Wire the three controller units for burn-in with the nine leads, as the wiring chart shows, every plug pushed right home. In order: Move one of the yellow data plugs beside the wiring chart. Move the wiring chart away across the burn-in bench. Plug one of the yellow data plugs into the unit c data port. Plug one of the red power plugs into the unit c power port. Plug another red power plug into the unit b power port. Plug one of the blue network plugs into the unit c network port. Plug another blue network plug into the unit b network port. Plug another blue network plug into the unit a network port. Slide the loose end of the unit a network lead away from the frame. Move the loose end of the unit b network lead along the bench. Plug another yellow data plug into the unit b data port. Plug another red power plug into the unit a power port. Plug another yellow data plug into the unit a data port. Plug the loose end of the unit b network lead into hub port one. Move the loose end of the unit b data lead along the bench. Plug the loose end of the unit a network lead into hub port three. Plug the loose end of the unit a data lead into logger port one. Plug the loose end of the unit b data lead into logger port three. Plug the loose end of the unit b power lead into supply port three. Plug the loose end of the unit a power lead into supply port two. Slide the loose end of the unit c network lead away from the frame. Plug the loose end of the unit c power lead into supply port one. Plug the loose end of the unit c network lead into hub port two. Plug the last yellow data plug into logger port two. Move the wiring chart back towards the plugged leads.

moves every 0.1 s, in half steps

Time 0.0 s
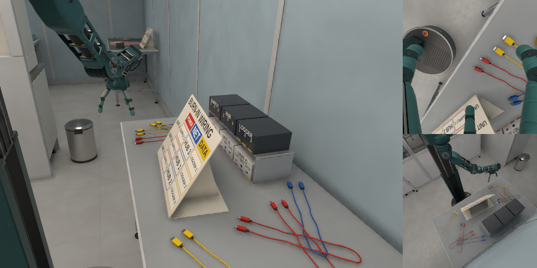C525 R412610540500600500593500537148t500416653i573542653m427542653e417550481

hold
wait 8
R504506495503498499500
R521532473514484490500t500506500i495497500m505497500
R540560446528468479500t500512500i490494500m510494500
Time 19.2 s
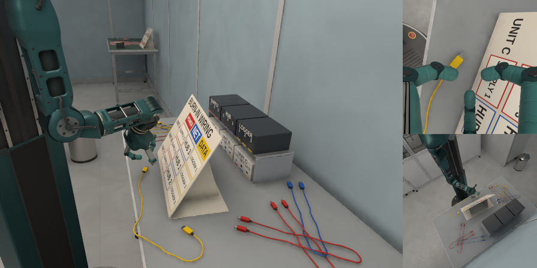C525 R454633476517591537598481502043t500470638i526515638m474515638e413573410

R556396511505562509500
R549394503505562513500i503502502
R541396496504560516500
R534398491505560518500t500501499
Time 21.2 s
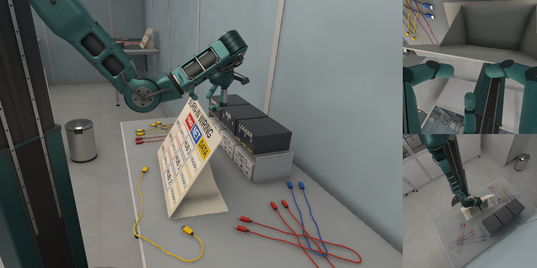C525 R506577468461588526464511407053t500465641i530517640m470517640e462555422

R495568503497508504500
R474564507
R476550506
R481542503
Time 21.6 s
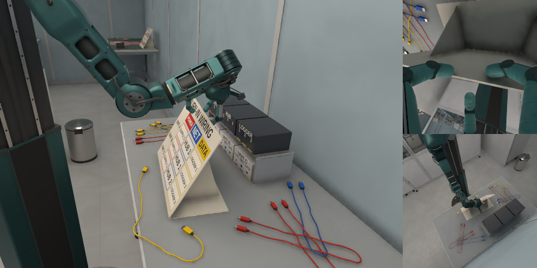C525 R501589469461588526462510408053t500465641i530517640m470517640e457559421

R486538503
R492524502
hold
hold
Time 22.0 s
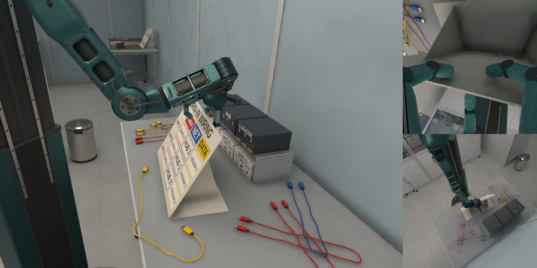C525 R500593470461588526462511408053t500465641i530517640m470517640e454560421

R498500501
Rt500502497i498499496m502499496
Rt500505496i496498496m504498496
Ri496498497m504498497
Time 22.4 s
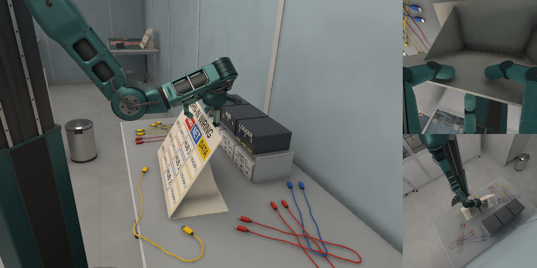C525 R500593470461589526462511408047t500468638i528516637m472516637e454560421

Ri496498499m504498499
Ri495497500m505497500
Rt500501500
Rt500502500i495497500m504497500
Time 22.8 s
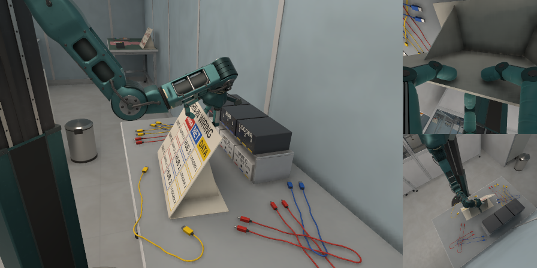C525 R500593470461589526462511408038t500470637i523513637m477513637e454561421

Rt500503500i495497500m505497500
Rt500505500i495497500
Rt500505500i495497500m505497500
Rt500505500i495497500m505497500
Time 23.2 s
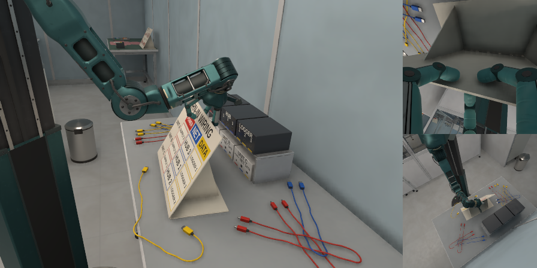C525 R500593470461589526462511408027t500475637i518510637m482510637e454560421

Rt500504500i495497500m505497500
Rt500504500i500500499m505497500
Rt500505499m505497499
Rt500505499m505497499
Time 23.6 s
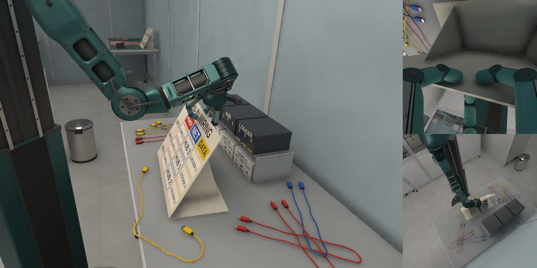C525 R500593470461588526462511408019t500480637i516509636m488507636e454560421

Rt500505500m505497500
Rt500505500
Rt500505500m504498500
Rt500505500m501500500
R499500498t500505499
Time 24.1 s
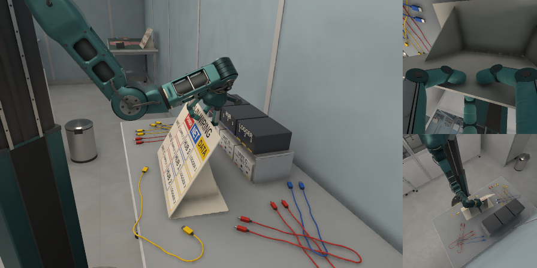C525 R500593470461588526462511408013t500485638i517510636m491505637e454560421

Rt500506499
Rt500506499
Rt500506499
Rt500506498
Rt500502498m502499499
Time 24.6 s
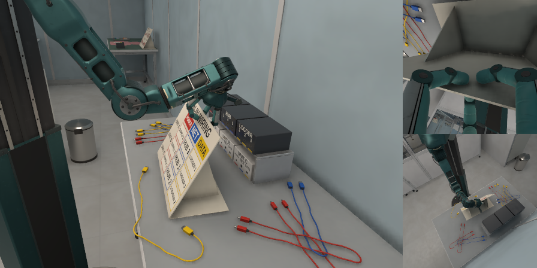C525 R500593470461588526462511408011t500490638i517510636m490506638e454560421

Rt500508493i491495494m511494491
Rt500514487i482490486m519489482
Rt500519483i478487481m524486475
Ri484491487
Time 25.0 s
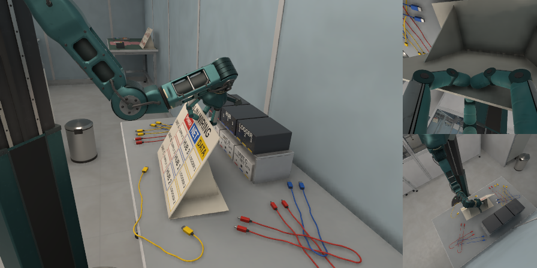C525 R500593470461588526462510408003t500493636i508505631m489506637e454560421

Ri486492488
Rt500516485
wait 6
R473486492
R448474487
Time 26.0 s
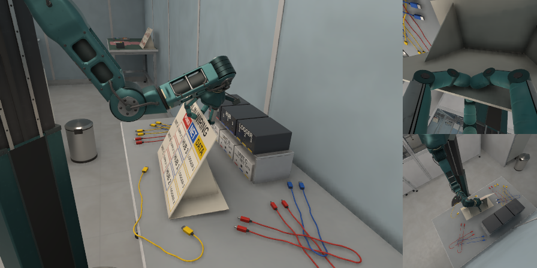C525 R497591469461588526462510408002t500493636i508505631m489506637e453561421

R433470484
R433470484
R443458487
R459446488501500502500
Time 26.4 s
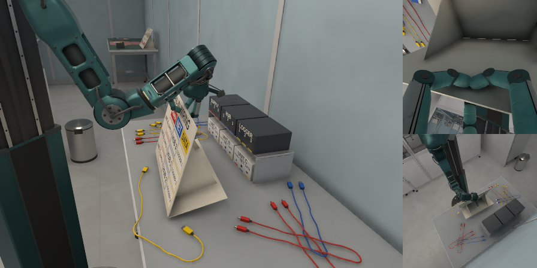C525 R484584466462589526462511408002t500493636i508504631m490506637e444566418

R482448471501508502500
R501458447501516502500
R510472429501522502500
R512482419499524503500
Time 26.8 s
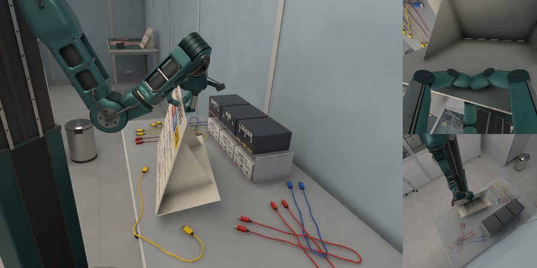C525 R484576455465588531451512414002t500493636i507504631m490506637e443567414

R514488416498526501500
R515490417498528501500
R516494419498528501500
R516498419500526500500
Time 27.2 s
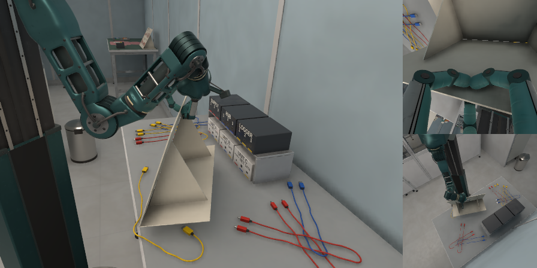C525 R488575438472588537435511425002t500493636i507504631m490506637e442567408

R518500418500526500500
R517500416498526501500
R517498416498526501500
R516498419500526500500
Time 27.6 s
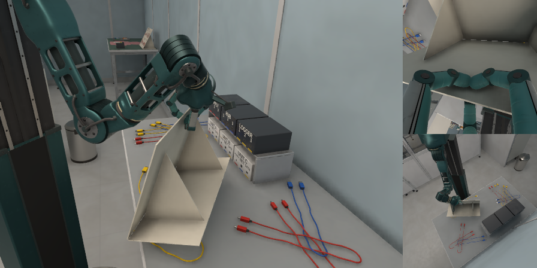C525 R492575420480588542422511439002t500493636i507504631m490506637e440567401

R517498421500528500500
R519500420498528501500
R518498418498526501500
R520498417498526501500
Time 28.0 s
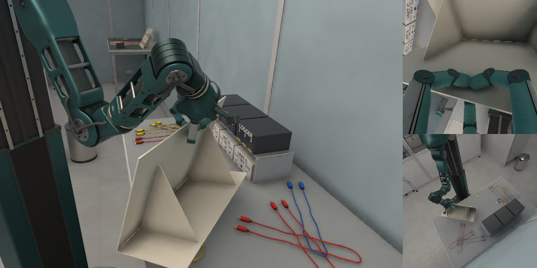C525 R496575404488588546411511455002t500493636i507504631m490506637e441566395

R519498420500526500500
R519500420500526500500
R519498420497526499500
R519498420497526499500
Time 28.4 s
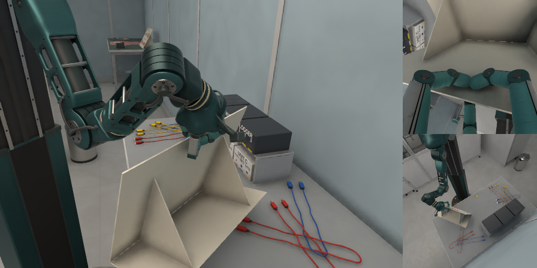C525 R500575387497588547404511473002t500493636i508504631m490506637e442564388

R519498420500526500500
R519498420500526500500
R521498419498526501500
R521500419498526501500
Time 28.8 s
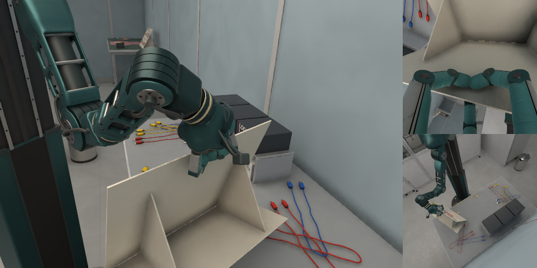C525 R505575370505588547401510492002t500493636i508504631m490506637e443562381

R520504422500526500500
R520506422499526498500
R520508422497526499500
R519512424497524499500
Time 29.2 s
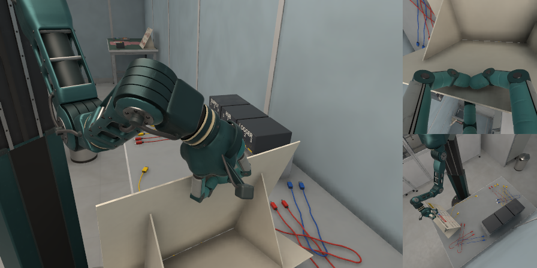C525 R509577353514588545401511510002t500493636i508504631m490506637e444558374

R516520440500520500500
R511532456500514500500
R507540476
R504542486
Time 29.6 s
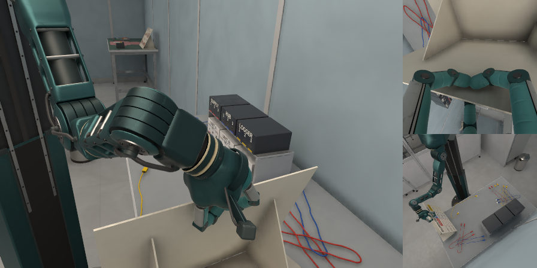C525 R512584345517588544402510518002t500493636i507504631m490506637e444556371

R510536477
R519528458499502498500
R524520447
R523520445
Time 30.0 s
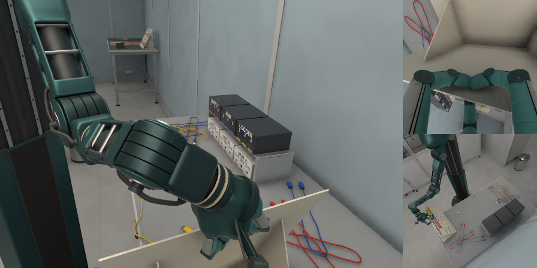C525 R516590337518588544402511519002t500493636i508504631m489506637e446553366

R524518447
R520516453
R512508471497500499500
R503502489
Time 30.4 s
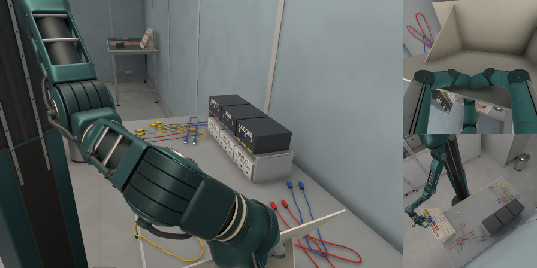C525 R519593329517588544402510519002t500494636i508504631m489506637e451544359

hold
R500498500496500497500
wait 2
Rt500515485
Rt500506492i494497494m517490484
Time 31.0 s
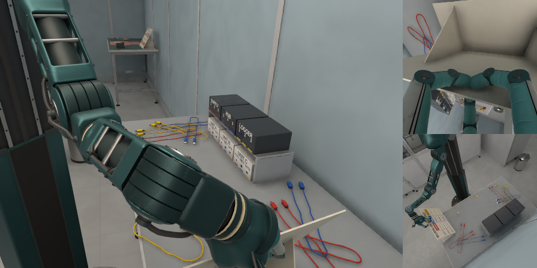C525 R519593329518588543402511519002t500494636i508504631m489506637e451544359

R500498500t500489498i508505502m499501495
Rt500476500i519511505m485509499
R499494498500500500500t500474502i521512506m482511500
R498490496t500477502i517510504m482510502
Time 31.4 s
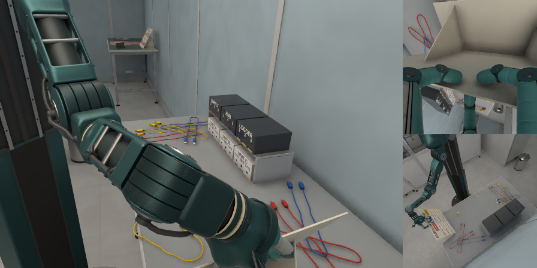C525 R519593329518588543402511519033t500474636i521512635m480512635e451544359

R500478491t500485501i507504501m492505501
R500466487
R498454483t500502500m501500501
R499448480t500507499
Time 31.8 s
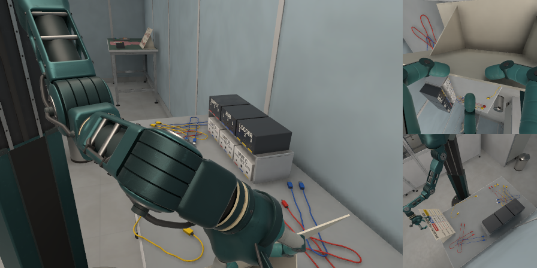C525 R519586326518588543402511519054t500460637i529517636m471517636e452542357

R499442478i499499500
R498446479t500504500
R497464486t500502500
hold
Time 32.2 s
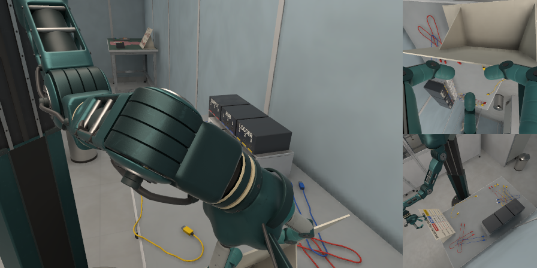C525 R519576322518588543402511519048t500467637i528516636m472516637e453537353

hold
hold
hold
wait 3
B501500503
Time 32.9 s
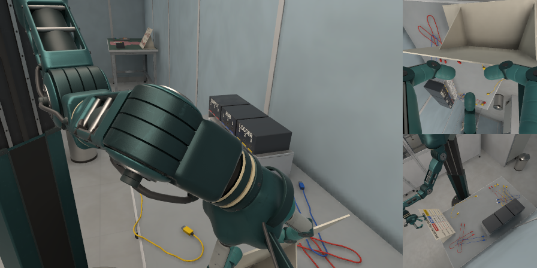C525 R519576322518588543402511519047t500468636i528516636m472516637e453537353

B505500514
B511500531
R505502502 B516501547
R509504505 B520501560
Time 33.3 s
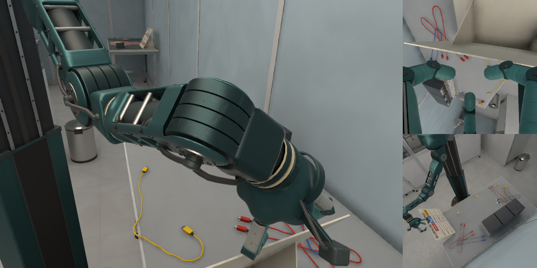C525 R532576333514588545401511509047t500468636i528516636m472516637e461537356

R509504505 B523501568
B525502572
B525502574
B524502570
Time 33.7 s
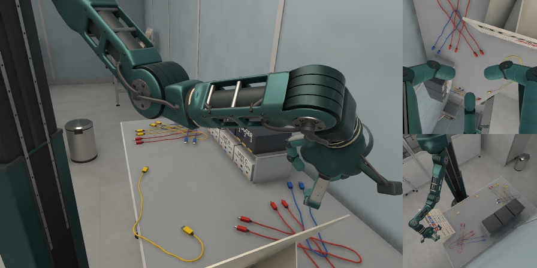C525 R557576361504588547401511488047t500468636i528516636m472516637e482537369

B522501561
B518501551
B513501538
B508500523
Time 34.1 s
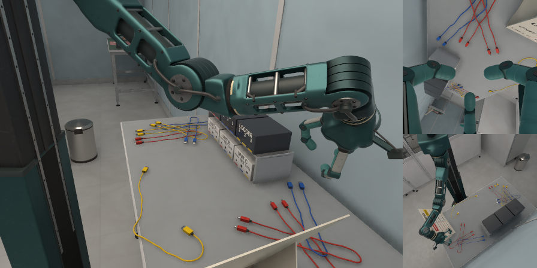C525 R570576382497588547404510475047t500468636i528516636m472516637e496537380

R494498496
R494496494
hold
hold
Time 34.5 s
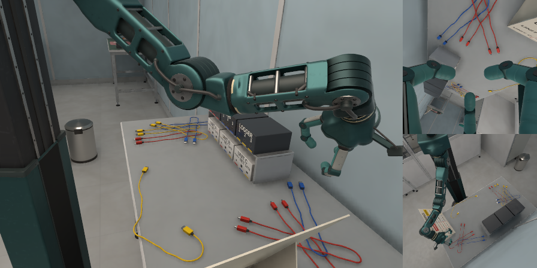C525 R569576382497588547404511474047t500468636i528516636m472516637e497537381

hold
hold
R491516522490480492500t500504500i496498500m504498499
R479530543479458483500t500510500m508495499
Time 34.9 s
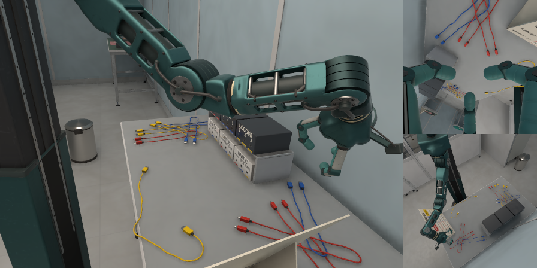C525 R568578384496590542407513465044t500470636i526515636m474515637e496538382

R474536553475448479500i496498500m505497500
R478532551475448479500t500505500i496498500m504498500
R480532547475450477500t500502500i496498500m503498500
R479530543477450477500t500498500i498499500m501500500
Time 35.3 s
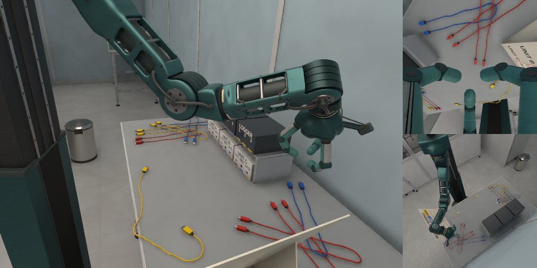C525 R564585394500597524429517431031t500477636i522513636m479512636e492547391

R479528541477450477500t500501499i497498498m504498498
R479526541477448477500t500500501i498499500m501499500
R479524541479448477500t500502499i496498498m504498498
R481522541479450477500t500506496i491495495m509495495
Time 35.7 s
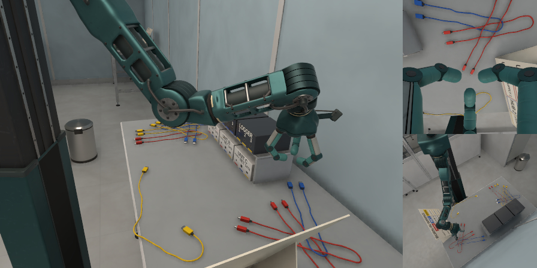C525 R560590402511599510462513408026t500478636i519511635m482510635e487554398

R483520539481450475500t500501499i499499500m501499500
R483520539481450475500t500499501i502501502m497502502
R483516537481448475500t500497503
R483514537481448475500
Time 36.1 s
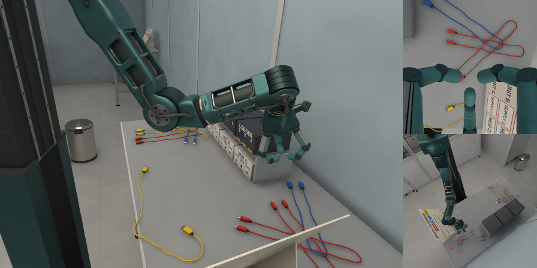C525 R557594410528596503500503400027t500478636i519511636m481511636e480559403

R485514537483448475500
R485514539483448475500
R483512539485448474500
R481512537485448474500
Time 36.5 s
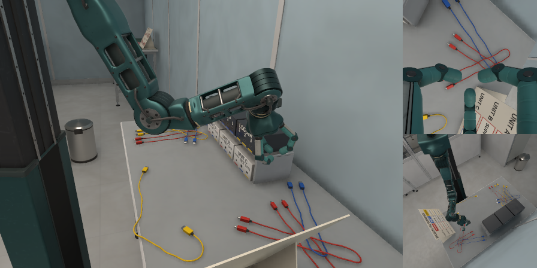C525 R554597418544590506536488407028t500478637i519511636m481511636e474563407

R483512535485448474500
R483512537485448474500
R481514535485446476500
R479516533485446478500
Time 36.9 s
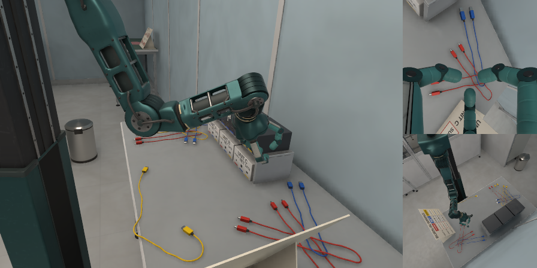C525 R550599425556582516564470429028t500478637i519511636m481511636e467566410

R479516531485446478500
R479518529485446478500
R477524527485444480500
R475528523487444480500
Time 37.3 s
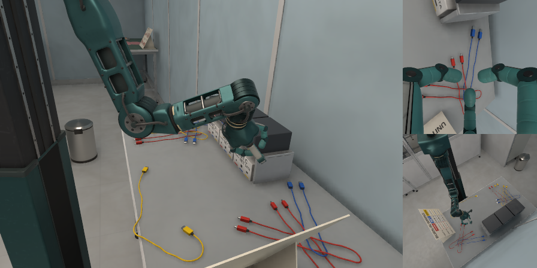C525 R546603432558575530580453463028t500478637i519511636m481511636e463568412

R475534517487444482500
R474536513485442484500
R472540505484442489500
R468546497484442493500
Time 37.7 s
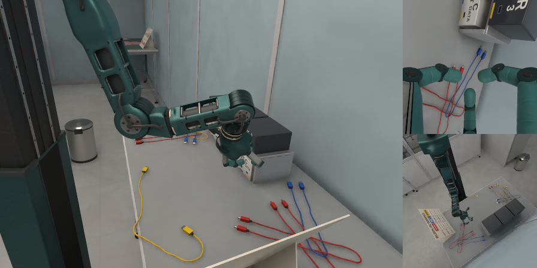C525 R539611434550574546582443502028t500478637i519511636m481511636e460569412

R464550489486442496500
R463554481486440498500
R461558471484440501500
R457560463484442505500
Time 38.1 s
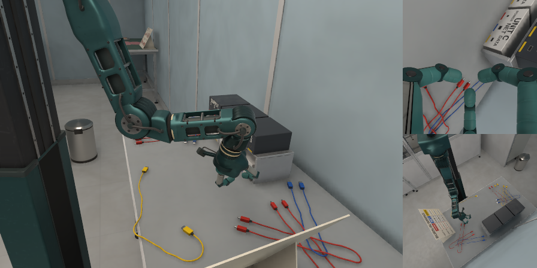C525 R531623429529578555572444542028t500478637i519511636m481511636e461569411

R452560454486442510500
R450558446486442514500
R444552436487444518500
R440548430489444520500
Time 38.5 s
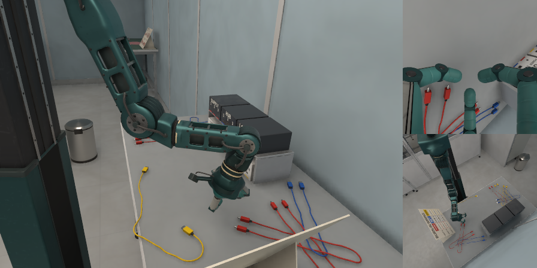C525 R519635417497584554553456572028t500478637i519511636m481511636e465567409

R435542424491446524500
R433534420493446526500
R431524416493448530500
R435516420495452530500
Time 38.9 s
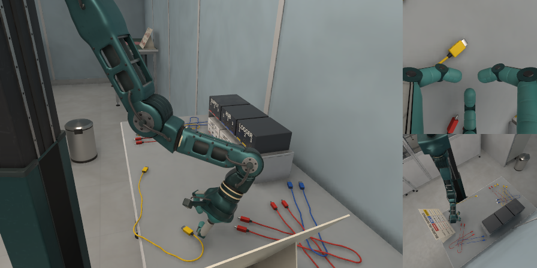C525 R504642400462582542530468590028t500478637i519511636m480511636e471565406

R460506447497468520500
R485502480
R498500498
hold
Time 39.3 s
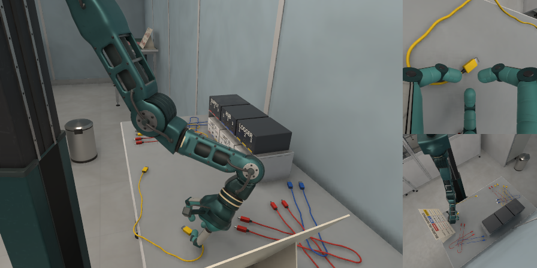C525 R500642395453580537523470593028t500478637i519511636m480511636e473563404

R498502502500502500500
R492516508500506500500
R484530513500510500500
R479532517500510500500
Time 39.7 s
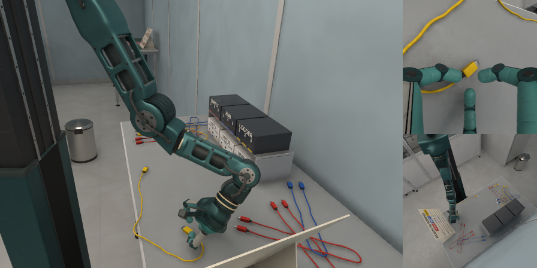C525 R498646397454580540527470591028t500478637i519511636m480511636e472564404

R481524517
R484518515498504500500
R488514510
R494508506
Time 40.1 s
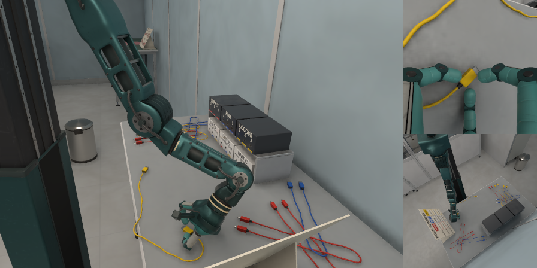C525 R495650399456580540529471591027t500478637i519511636m481511636e471565405

hold
R496504502
Rt500504500i498499500m501499501
Rt500506500i496498500m503498501
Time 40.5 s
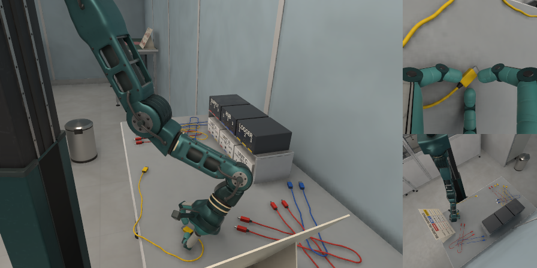C525 R495650399456581540529471591026t500479637i519511636m481511636e470565406

hold
Rt500505499i496498500m504498500
Rt500504500i496498500m504498500
Rt500499500i496498500m499500500
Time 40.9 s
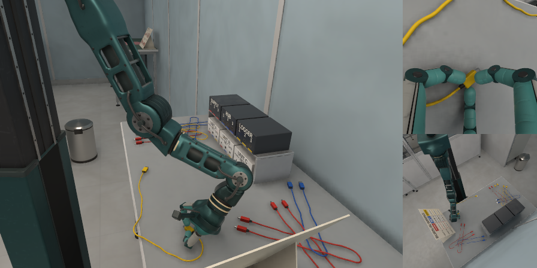C525 R496650400457581540529470591018t500484637i514508636m483510637e470565406

Ri496498500
Ri496498500
Ri496498500
Ri496498500
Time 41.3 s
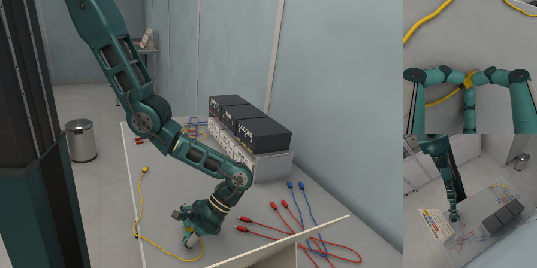C525 R495650400457581540529470591016t500483637i510506636m482510636e470565406

Ri496498500
Ri496498500
Ri496498500
Rt500505497i496497496m505497497
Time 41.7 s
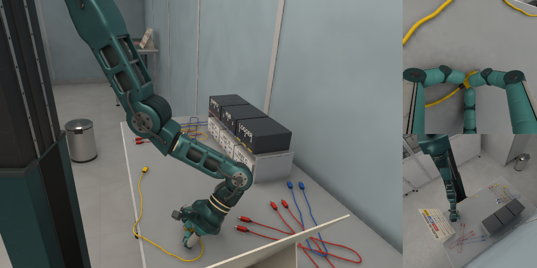C525 R495650400457581540529470591013t500483637i505503637m482510636e470565405

Rt500509495i491495492m511494494
Rt500512493i488493488m515491490
Ri491495491
Ri495497496
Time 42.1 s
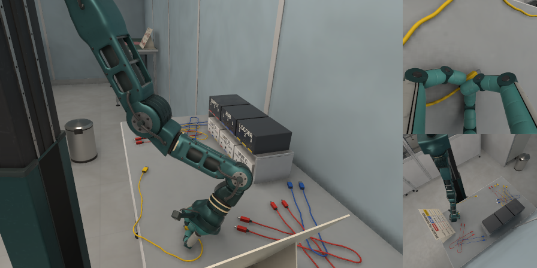C525 R495650399457581540529470591011t500485636i495497626m482510636e470565406

Ri499499501
hold
hold
R498476506500500502500
